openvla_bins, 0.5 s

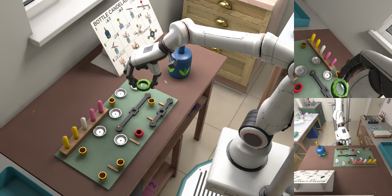R -17 -60 1316, -3 68 74, -98 -17 12, 50, tips 21 28 177, 34 98 178, 9 100 178, -14 61 82, -31 58 74. Camera 1934, 1 -66 -75

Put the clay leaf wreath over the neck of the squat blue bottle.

177 50 155 128 147 151 65 128 128 128 128 128 128 128 128 128 128 128 128 128 128 128
